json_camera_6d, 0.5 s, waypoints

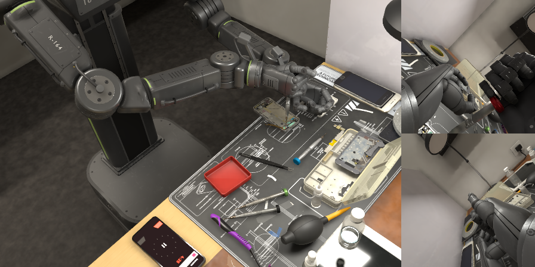R 252 -144 885, 93 -32 16, 34 70 -63, 0, tips 45 84 65, 19 39 47, 4 37 44, -10 35 39, -24 37 53. L 252 -49 906, -19 75 -63, -98 -8 21, 12, tips 14 -22 91, 14 -57 92, 6 -37 62, -8 -34 55, -18 -34 49. Base. Camera 763, -11 -65 -75
{"right": {"position": [0.252, -0.144, 0.885], "rotation": [-0.090, -0.642, -0.761, 0.343, 0.698, -0.629], "gripper": 0.000, "thumb": [0.045, 0.084, 0.065], "index": [0.019, 0.039, 0.047], "middle": [0.004, 0.037, 0.044], "ring": [-0.010, 0.035, 0.039], "little": [-0.024, 0.037, 0.053]}, "left": {"position": [0.252, -0.049, 0.906], "rotation": [-0.106, -0.653, -0.750, -0.976, -0.077, 0.205], "gripper": 0.012, "thumb": [0.014, -0.022, 0.091], "index": [0.014, -0.057, 0.092], "middle": [0.006, -0.037, 0.062], "ring": [-0.008, -0.034, 0.055], "little": [-0.018, -0.034, 0.049]}, "base": [0.000, 0.000, 0.000]}

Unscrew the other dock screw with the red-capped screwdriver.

{"right": {"position": [0.252, -0.143, 0.886], "rotation": [-0.090, -0.642, -0.761, 0.343, 0.698, -0.629], "gripper": 0.000, "thumb": [0.045, 0.084, 0.066], "index": [0.020, 0.041, 0.046], "middle": [0.004, 0.039, 0.043], "ring": [-0.010, 0.037, 0.038], "little": [-0.024, 0.038, 0.052]}, "left": {"position": [0.252, -0.048, 0.906], "rotation": [-0.106, -0.653, -0.750, -0.976, -0.077, 0.205], "gripper": 0.012, "thumb": [0.014, -0.022, 0.091], "index": [0.014, -0.056, 0.091], "middle": [0.006, -0.037, 0.061], "ring": [-0.008, -0.035, 0.055], "little": [-0.018, -0.034, 0.049]}, "base": [0.000, 0.000, 0.000]}
